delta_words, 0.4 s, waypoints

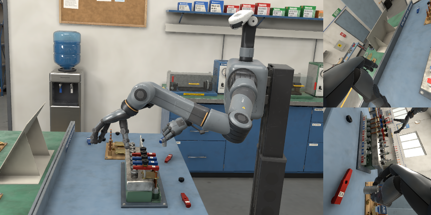R 49 612 1887, -62 74 27, -57 -19 -80, 8, tips 16 28 123, 25 61 125, 6 45 64, -13 42 57. L -154 450 1316, -7 99 -15, 92 1 -38, 96, tips 17 13 122, 29 -106 123, 6 -107 125, -18 -107 121. Base. Camera 719, 1 23 97, 100 -5 0

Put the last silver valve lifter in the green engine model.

R left 34 up 15 near 87 ccw 26 close 8t502510498i499491497m500500500r500500500 L right 0 B500500500
